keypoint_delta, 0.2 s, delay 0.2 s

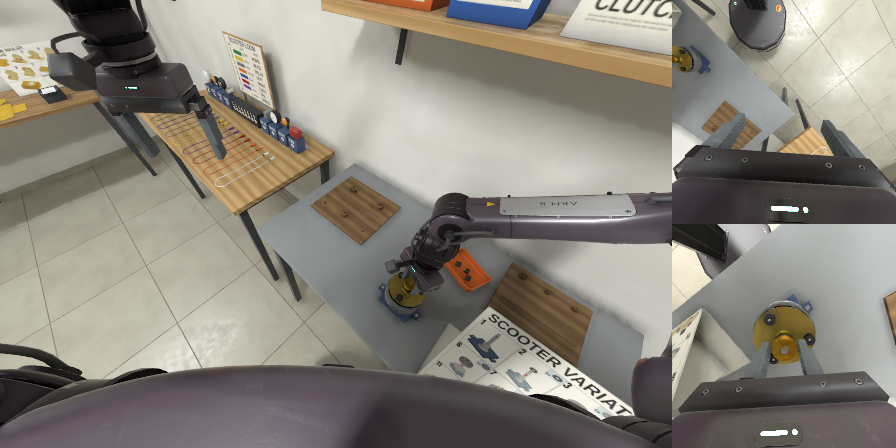R 210 602 249, 0 100 0, -32 0 95, 39. L -258 227 334, 0 100 0, -100 0 5, 110. Base. Camera 757, 0 80 61, 100 0 0

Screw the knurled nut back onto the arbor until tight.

R501500500496501544502501456 L500500500 B500500500
